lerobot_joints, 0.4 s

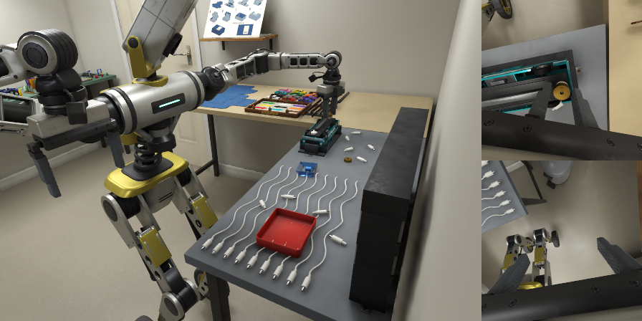R joints 3 114 24 119 -55 101 -143, 296 -338 258, 0 0 -100, 0 -100 0, 110. L joints 39 95 -39 77 -86 91 -33, 322 622 95, 0 0 -100, 29 96 0, 34. Torso joints 342. Base. Camera 825 -531 510, -59 68 -45, 78 63 -7
{"right_j1.pos": 3.3, "right_j2.pos": 113.6, "right_j3.pos": 24.3, "right_j4.pos": 118.8, "right_j5.pos": -55.5, "right_j6.pos": 100.6, "right_j7.pos": -143.4, "right_grip.pos": 100, "left_j1.pos": 39.3, "left_j2.pos": 95.5, "left_j3.pos": -39.3, "left_j4.pos": 76.9, "left_j5.pos": -86.1, "left_j6.pos": 91.0, "left_j7.pos": -33.2, "left_grip.pos": 31, "t1.pos": 341.7, "forward.pos": 0.0, "left.pos": 0.0, "turn_left.pos": 0.0}

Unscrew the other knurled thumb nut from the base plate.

{"right_j1.pos": 3.3, "right_j2.pos": 113.6, "right_j3.pos": 24.3, "right_j4.pos": 118.8, "right_j5.pos": -55.5, "right_j6.pos": 100.6, "right_j7.pos": -143.4, "right_grip.pos": 100, "left_j1.pos": 38.5, "left_j2.pos": 95.9, "left_j3.pos": -38.9, "left_j4.pos": 77.0, "left_j5.pos": -85.6, "left_j6.pos": 90.5, "left_j7.pos": -88.5, "left_grip.pos": 31, "t1.pos": 341.7, "forward.pos": -0.1, "left.pos": -0.1, "turn_left.pos": 0.0}
